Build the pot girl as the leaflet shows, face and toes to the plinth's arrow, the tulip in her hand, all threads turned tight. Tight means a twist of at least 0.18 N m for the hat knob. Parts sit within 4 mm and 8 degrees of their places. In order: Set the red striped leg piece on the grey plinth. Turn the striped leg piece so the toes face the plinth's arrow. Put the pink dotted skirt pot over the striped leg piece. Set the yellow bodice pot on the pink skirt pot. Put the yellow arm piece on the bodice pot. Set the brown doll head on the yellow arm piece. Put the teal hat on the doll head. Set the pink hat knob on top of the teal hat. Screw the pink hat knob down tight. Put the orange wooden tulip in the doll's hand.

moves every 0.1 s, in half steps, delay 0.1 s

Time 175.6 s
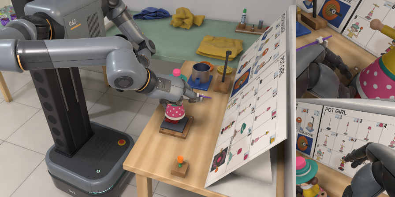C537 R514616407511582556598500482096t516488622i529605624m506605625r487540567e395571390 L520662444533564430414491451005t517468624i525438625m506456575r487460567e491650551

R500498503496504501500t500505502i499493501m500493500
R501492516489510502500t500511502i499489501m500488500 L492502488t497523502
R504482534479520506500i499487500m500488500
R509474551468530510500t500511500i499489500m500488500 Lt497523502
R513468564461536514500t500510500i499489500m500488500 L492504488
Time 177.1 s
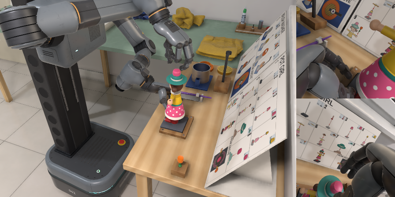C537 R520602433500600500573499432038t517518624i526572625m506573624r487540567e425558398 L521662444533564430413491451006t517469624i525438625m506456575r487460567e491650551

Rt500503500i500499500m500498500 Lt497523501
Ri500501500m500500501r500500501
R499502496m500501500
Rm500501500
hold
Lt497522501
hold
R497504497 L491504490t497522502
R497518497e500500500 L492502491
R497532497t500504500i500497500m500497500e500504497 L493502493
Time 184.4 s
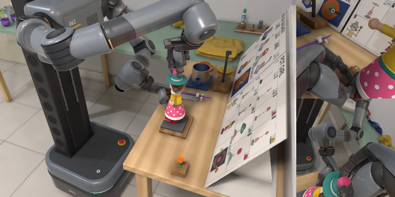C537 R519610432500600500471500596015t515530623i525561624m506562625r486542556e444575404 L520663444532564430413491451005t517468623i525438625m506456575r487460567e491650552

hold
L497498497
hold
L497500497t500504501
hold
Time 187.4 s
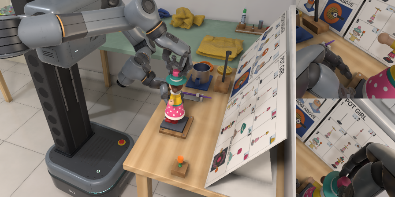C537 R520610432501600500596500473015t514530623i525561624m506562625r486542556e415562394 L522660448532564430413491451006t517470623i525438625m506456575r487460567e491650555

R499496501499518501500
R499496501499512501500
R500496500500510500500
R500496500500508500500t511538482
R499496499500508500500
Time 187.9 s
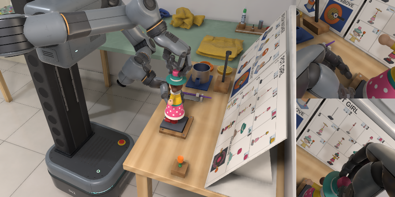C537 R520610432501600500591499460015t514530623i525561624m506562625r486542556e418561395 L522660448532564430413491451006t517470623i525438625m506456575r487460567e491650556

R499496501500510500500
R499496501500516500500
R500496500500522500500
R500496500499518501500e514488509
R500496500499512501500
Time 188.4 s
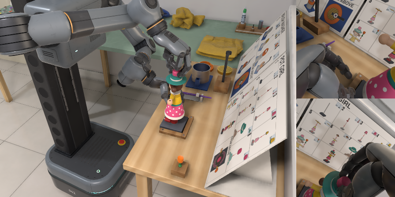C537 R520610432501600500586499448015t515529623i525561624m506562625r486542556e420561396 L522660448532564430413491451006t517470623i525438625m506456575r487460567e491650556

R499496501500510500500
R499500501500496500500
hold
hold
hold
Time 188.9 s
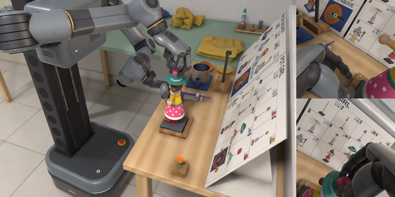C537 R520610433500600499585499448015t516529623i525561624m506561624r486542556e420560396 L522660448532564430413491451006t517470623i525438625m506456575r487460567e491650556

R500498500
L499504496
L495510488
L494512484
L495512486
R499498499500498500500 L495508488
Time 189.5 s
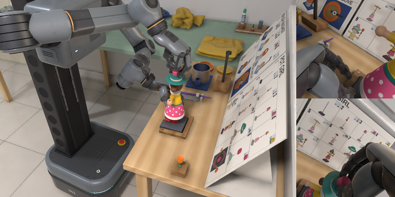C537 R520610432500600500585500448015t516529623i525561624m506561624r486542556e420560396 L521662446532564430413491451006t517470623i525438625m506456575r487460567e490650554

R499498499500494500500 L495504491
R499496499500486500500 L496500493
R499496499500478500500 L496500493
R499496499500478500500
R497496500500484500500 L497500497
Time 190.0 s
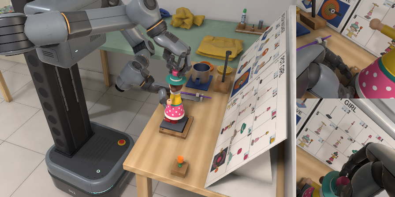C537 R520610432500600499592500460015t519529623i525561624m506560624r486542556e418561395 L520663444532564430413491451005t516468623i525438625m506456575r487460567e490650552

R500494500500490500500 Lt501502501
R500494500 L499500499
Lt501503501
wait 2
Rt503538482m500483491 L497500497t500504501
R499496501500498497500
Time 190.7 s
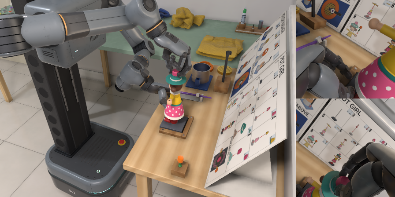C537 R519610432500600499594500466015t520529623i525562624m506559624r486542556e416561394 L520663444532564430413491451004t517468623i525438625m506456575r487460567e490651551

R499496501500494497500 L496500496t500505501
R497496500500490500500
R497496500500486500500 L497500494t500506501
R499496499500482500500 Lt500507501
R499496499500482500500 Lt500508501
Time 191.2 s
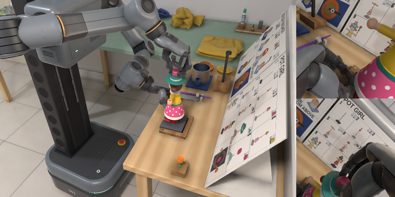C537 R519610432501600499597499475015t520529623i525562624m506559624r486542556e415562394 L520663443532564430413491451003t517467623i525438625m506456575r487460567e489651551

R500496500500486500500t502538482
Lt501509502
hold
R497494500500498500500t500538482 Lt501510502
hold
L496500496t501510502
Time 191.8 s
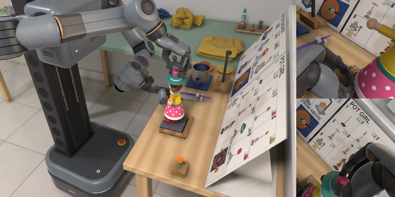C537 R519610432500600499598499483015t521529623i525562624m506559624r486542556e414562393 L520663443532564430413491451004t517467623i525438625m506456575r487460567e490651551

Lt501511502
hold
Lt501511502
R499496501500496500500t500538482 Lt501512502
R499496501500490500500
R497496500500486500500
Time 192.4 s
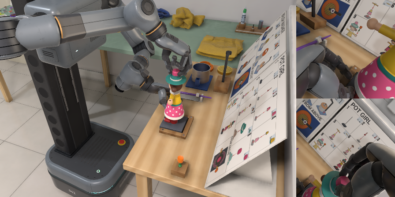C537 R519610433501600499599499485015t519529623i525562624m506559624r486542556e414562393 L520663444532564430413491451005t517468623i525438625m506456575r487460567e490651551

R497496500500484500500 Lt501512502
R497496500501482499500 Lt501513502
R499496499501482499500t500538482
R497496500501484501500
R497496500501488501500
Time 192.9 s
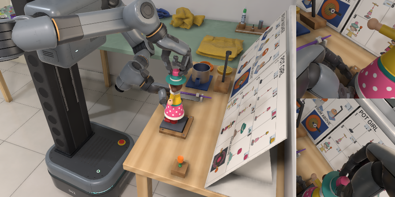C537 R519610433501600499600499501015t517530623i525562624m506560624r486542556e412563393 L520663444533564430413491451005t517468623i525438625m506456575r487460567e490651551

R499496499500494500500 Lt500513502
Lt500513502
Lt500514502
hold
R497496500500496500500
R499496499500480500500e496494501 L496500496
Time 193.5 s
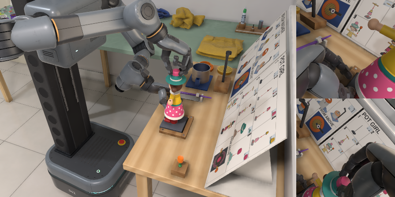C537 R519610433501600499600499504015t517530623i525562624m506560624r486542556e412563393 L520663444533564430413491451006t517469623i525438625m506456575r487460567e490651551

R497496497501460501500 L497500497
R497496497501436501500 L497500497t500513502
R499496496500416500500
R500496497500408500500
R499496499501408501500
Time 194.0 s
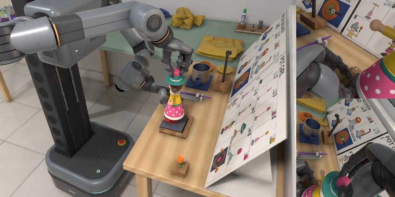C537 R519610432501600499584500555015t516530623i525562624m506561625r486542556e413565392 L521663444533564430413491451008t517472624i525438625m506456575r487460567e490651552

R499496499500408503500e569524513 Lt499510501
R499496499499408501500
R500496500500408500500t503537483m500480490 Lt499509501
R500496497500410503500e585514539 Lt499508501
R499496499499426501500 Lt499507501
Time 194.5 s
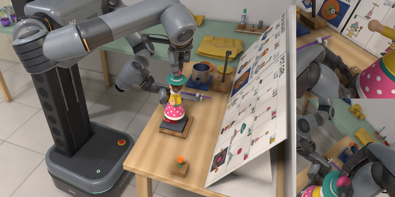C537 R519610432502600500512499599015t515530623i525562624m506561625r486542556e430573396 L521663444532564430413491451009t517473624i525438625m506456575r487460567e490651551

R500496500499446501500 Lt499506501
R499496499497470503500
Lt499505500
hold
Lt499504500
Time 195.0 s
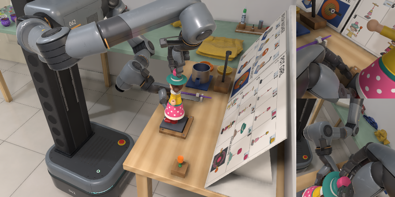C537 R519610432501600500479500598015t514530623i525561624m506561625r486542556e442574402 L520663444532564430413491451009t517472624i525438625m506456575r487460567e490651551

hold
R499496499499504499500t506537483m500479489 Lt499503501
R497498500499522499500 L499500501
R497498500499544501500 L498498504
R497498500499572501500e438482468 L501498507t499502500
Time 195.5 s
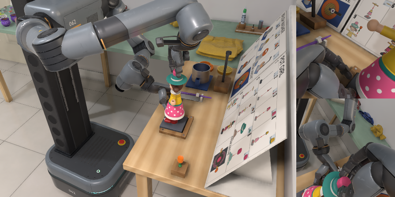C537 R519610432501600500490500600015t514529623i525561624m506561625r486542556e440574401 L520663444532564430413491451009t516473624i525438625m506456575r487460567e490651551

R499498501500594500500 L501500507t500501500
R497498500499602499500 L500500506t500498500
R497498500500602500500t507538482 Lt500497500
R499498501500600500500e428462490 Lt500496499
R500498503500598500500
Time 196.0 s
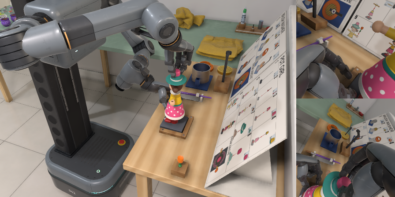C537 R519610432500600499570500571015t514529623i525561624m506561625r486542556e420569393 L521662445532564430413491451009t517472624i525438625m506456575r487460567e490651553

R500498503499594499500 Lt500497499
R499498501499592499500
R499498501499582499500t504521494i499490497m500489496 L500498500
R500498503500566500500t501500500i500501500m500499500
R500498503500544500500t501499500m500501500
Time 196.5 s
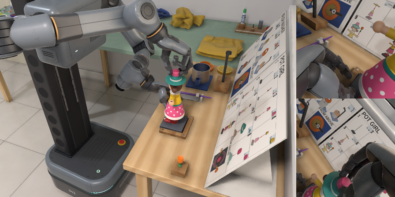C537 R519610432501600499600499497016t513528623i525561624m506562625r486542556e412562393 L521662445532564430413491451006t517469623i525438625m506456575r487460567e490651553

R499498501500520500500t501499500i500502500
Rt502499499i500502500m500501499
Rt501499500i500502500m500501499
R500500500t502494500i501509500m500508499r500499504
Rt502496500i501510500m500508499r500498506 L500500500
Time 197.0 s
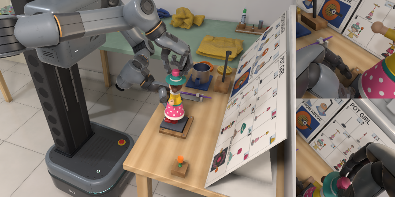C537 R519609433501600500599499483024t514525623i525565624m506565625r486542556e413561394 L521662445532564430413491451006t517469623i525438625m506456575r487460567e490651553

Ri501508500m500505500r500498508
Rt502500500i500501500
R500500500500494500500i500498500m500499500r500500504e499496501 L499500499
R501500501499486501500t501504500m500497500e496494501 L499500496
R500500500499480501500t500505500i500496500m500495500 L497500494
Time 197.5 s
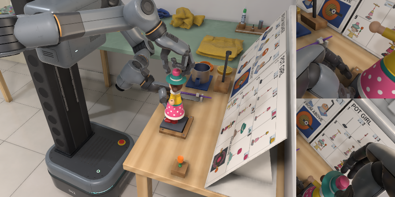C537 R519609433500600500599500486033t517522623i526572624m506571624r487540566e413561394 L521662445532564430413491451006t517469623i525438625m506456575r487460567e490651553

R500500500500476500500r500500501 L497500494
R500500500501474499500t500503500i500496500m500495500
R499500499500474500500t500503500i500496500m500495500
R500500500500478500500t500503500i500496500m500495500
R501500501500486500500t500503500i500499500m500495500
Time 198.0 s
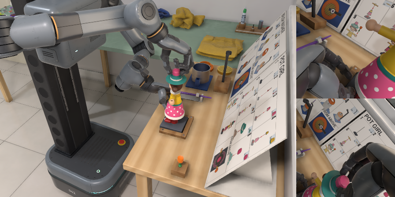C537 R519609432500600499600500509021t517528623i525567624m506564625r487540567e412561393 L520662444532564430413491451006t517469623i525438625m506456575r487460567e489651551

R500500500500494500500t501507498i500497499m500497498
R499500501500498500500t502522492i499490497m500491495r500500497
Rt504535485i499483494m500484492
R500498500t505536483i498481493m500482491r500500497
Rt505536483r500500497
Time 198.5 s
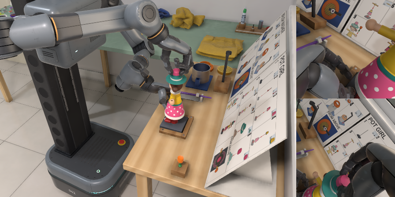C537 R519610433500600499599500514016t516531623i525565624m506562624r487540564e412562393 L520663444532564430413491451006t517469623i525438625m506456575r487460567e489651552

R500496500500506500500i498481493m500482491r500500497
R500496500500512500500r500500497
R500496503500518500500r500500497
R500498503500524500500
R500498500500526500500t507536483r500501497
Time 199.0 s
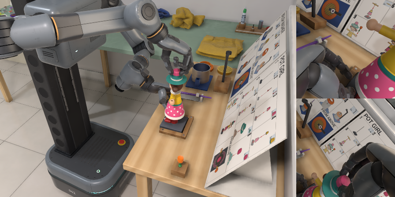C537 R519610433501600499600499504016t515531623i525564624m506562624r487540560e412562393 L520663444532564430413491451006t517469623i525438625m506456575r487460567e489651552

R500498500499524501500
R500498500499524501500
R500498500500524500500t510536483m500481491r500501499e508488506
R499498499500520500500
R497498500500512500500
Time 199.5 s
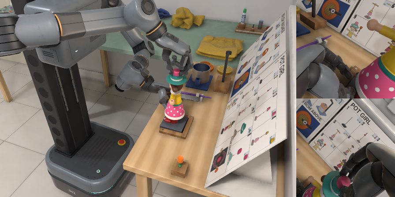C537 R519610433501600499598499482016t512531622i525563624m506563624r487542557e414560394 L520662444532564430413491451006t517469623i525438625m506456575r487460567e489651552

R499498501499510501500
R500498500499510501500t512536483r500501500
R500500500500498500500
hold
Rt513537483
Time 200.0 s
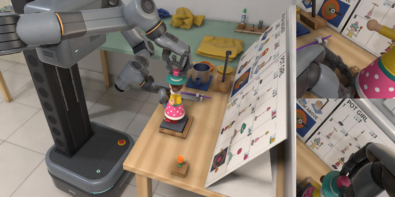C537 R519610433501600499598499478015t513531622i525563624m506562624r486543557e414560394 L520663444532564430413491451006t517469623i525438625m506456575r487460567e489651552

hold
hold
hold
L505490514
L512478527500502500500t500504500i500497500
Rt512537482 L518466540501510499500t500508500i501492500
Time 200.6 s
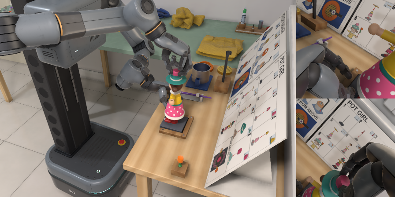C537 R519610433501600499598499479015t514531623i525564624m506561624r486543557e414560394 L521661446532564430413491452006t517469623i525437625m506456575r487460567e490651553

L522456545503520497500e526482563
L524440541503536497500t500505500e538466577
L523422531504552496500e546450583
L516416515505560493500e547440574
L511418500503562492500e546434558
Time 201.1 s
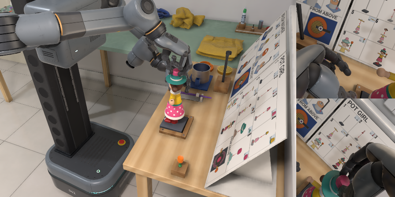C537 R519610433501600499598499479015t514531623i525564624m506561624r486543557e414560394 L526645455510566425402494481018t517477623i526430625m506456575r487460567e498644570

Rt513537481 L505426490503560492500e541434541
L502438485502552493500e536438527
L501454486500538494500
L500470489500526497500
L502484493499514499500
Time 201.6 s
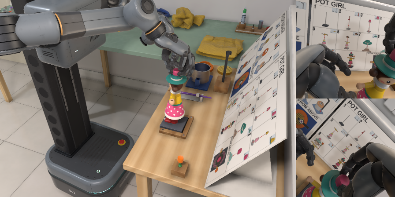C537 R519610433501600499598499479015t516531622i525565624m506560624r486543557e414560394 L526629453481568429404501527018t517477623i526429625m506456575r487460567e508627580

hold
hold
hold
L496508493
L495516486
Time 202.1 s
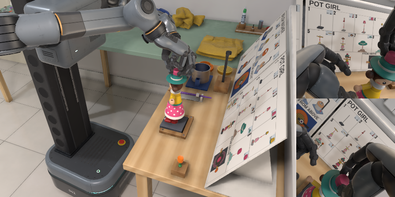C537 R519610433501600499598499479014t517532622i525565624m506560623r486543557e414560394 L527627452478568429405502531018t517477623i526429625m506456575r487460567e509625581

Rt510536482i498479492m500485492 L495518483
L494518481t500497500i500502500
L495518483t500495500i499505500
L496516484t500495500
Lt500496500i499505500
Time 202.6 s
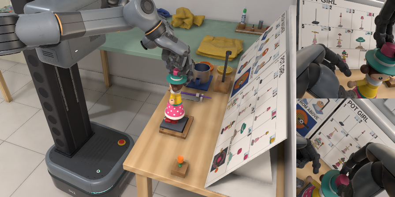C537 R519610433501600499598499479014t517532622i525565624m506559623r486543557e414560394 L525633447478568430405501531012t517473623i525434625m506456575r487460567e508629576

L499502499t500497500i499505500
Lt500497500i499505500
Lt500496500i499505500
Lt500496500i499505500
Lt500496500i499505500
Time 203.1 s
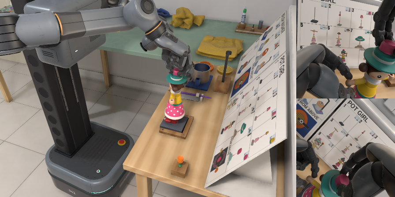C537 R519610433501600499598499479014t519531623i525565624m506559623r486543557e414560394 L525633447478568430405502531004t517468623i525440625m506456575r487460567e508630575

Lt500496500i500500499
Lt500499500i500503499
L501500499500502500500t500495498i499508497m500500499r500500499
L503500500500504500500t501491497i499514496m500500497r500500497
L503500500500504500500t502488496i499515495
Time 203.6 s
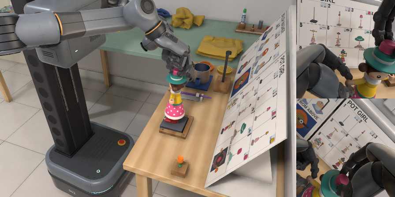C537 R519610433501600499598499479014t519531623i525565624m506559623r486543557e414560394 L525633446478568430405501532001t516467623i524442625m506456574r487460566e508630575

Rt507536482m500487493 L503500500500504500500m500500497r500500497
L503500500500506500500t502487496m500500497r500500497
L503500500500506500500t502489497i499511496m500500497r500500497
L503500500500504500500t501493498i499507497m500500497r500500497
L504500499500504500500t501494498i499505498m500500497r500500497
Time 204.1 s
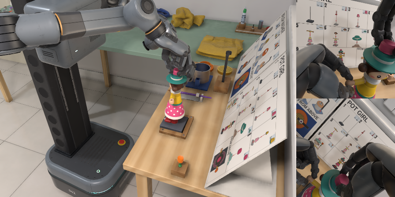C537 R519610433501600499598499478014t519532623i525565624m506559623r486543557e414560394 L525633446474568431407501536001t516467623i524443625m506456569r487460561e509628576

L504500499500506500500m500500497r500499498
L506500500500506500500
L506498500500504500500t502491498i500506498r500499499
L504498499500504500500t502489498i500507498m500499499r500499499
Rt506535483m500487494 L504500499500504500500t502488497i499508497m500499498r500499498
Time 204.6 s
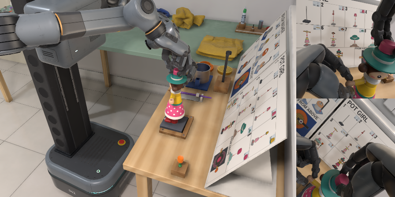C537 R519610433501600499598499478014t519532622i525566624m506559623r486543557e414560394 L526633446471568432408501540002t516468624i524444625m506456566r487459559e510627577

L506500500500504500500t502486496i499509497
Lt502485495i499510496r500499499
L503500500
Li499510496
Lt502486496
Rt504527489i499483494m500490495
Rt501510497i499494498m500497498 L501500501
Rt500499500i500501500m500501500 L499500501
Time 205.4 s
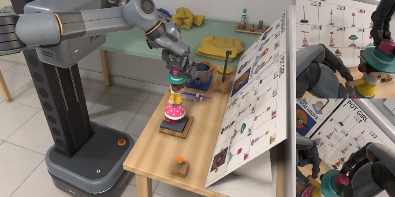C537 R519610433501600499598499478014t518532622i525566624m506559624r486543557e414560394 L526633446469568433409501542002t516468624i524445625m506455564r486457557e510626577

Ri500501500m500501500 L500500503
Rt501499500i500502500m500501500 L500500503t502485495
Rt501499500i500502500m500502500
Rt500494500i500505500m500507500r500499502
Rt499492500i501506500m500511500r500499505
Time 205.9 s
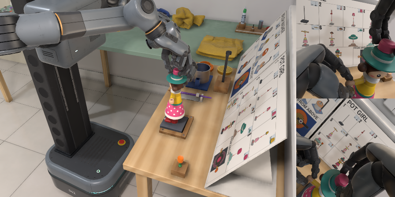C537 R519610433501600499598499478021t519529623i526569624m506562624r486543557e414560394 L526633446470568433409501542001t516467623i524444625m506455564r486457557e510626577

Rt499494500i500504500r500498506
Rt499498501i500500501m500504501r500498506
Ri500497501r500499505
Ri500497500
R501500501r500500502
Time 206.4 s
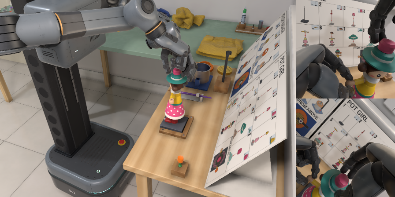C537 R519610433501600499598499478033t517522624i526572625m506571625r487540565e414560394 L526633446470568433409501542001t516467623i524444625m506455564r486457557e510626577

hold
hold
hold
R501500501500494500500
R501500501500488500500t500503500i500497500m500497500
R501498501501482501500t500506500i500495500m500495500
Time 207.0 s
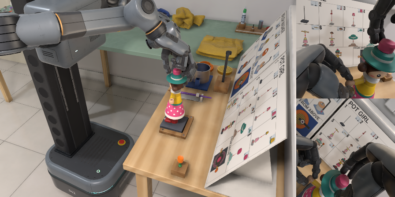C537 R519610433501600499598499481032t517522624i526571625m506571625r487540566e414560394 L526633446470568433409501542001t516467623i524444625m506455564r486457557e510626577

R501498501501476501500m500495500
R501500504500472500500t500505500i500495500m500495500
R501500504500474500500t500505500i500499500m500495500
R501498501500478500500t499500500m500495500
R501498501500484500500i500501500m500494500
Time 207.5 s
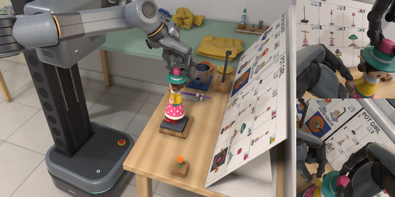C537 R520610434500600499600500504020t517529624i525566625m506564625r487540566e413561394 L526633446470568433409501542001t516467623i524444625m506455564r486457557e510626577

Rt500510497i500495499m500496498 Lt502487496i499509496
Rt502525492i499488497m500491495r500500498 Lt503486496i499511496
Rt503528490i499487496m500490494r500500497
Rt503528489i499487495m500488494 L500498500500502500500t502489497i499507498r500500499
Rt503528489i499485495m500487494r500500497 Lt502493498i500504499
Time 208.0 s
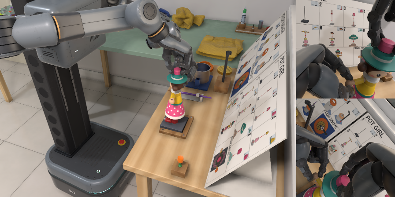C537 R520610434500600499600500509016t517531623i525565625m506562624r487540564e413561394 L526633446470568433409501542001t517467623i524444625m506455564r486457557e510626577

Rr500500497 Lm500500501r500500501
Rr500500497 L500500500
R499498501500504500500r500500497
R499498501500510500500
R501498501500516500500t504528489r500501497
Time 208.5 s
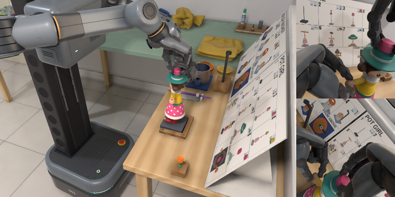C537 R520610434500600499600500506016t516531623i525565624m506562624r487540560e413561394 L526633446469568433410501543002t517468623i524443625m506455565r486457558e510626577

R501498501500520500500 Lm500501501r500501501
R499498501500524500500
R499498501499524499500t506530487m500486493r500501499
R501498501499524499500t508533485i499484494m500483492e508490506
R501498501500522500500t509537482i499482493m500481490r500501499
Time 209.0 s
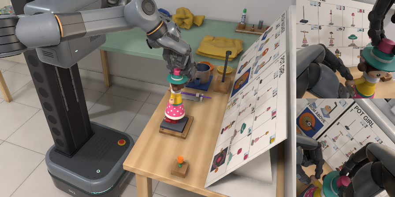C537 R520610434501600499599499486016t514531623i525564624m506563625r487542557e414561394 L526633446469568433410501543001t517467623i524443625m506456566r487458558e510626577

R500498500500516500500t510538481i498481493m500480490
R500498500500512500500
R500498500500510500500t511538481
R500498500499508501500
R500498500499508501500
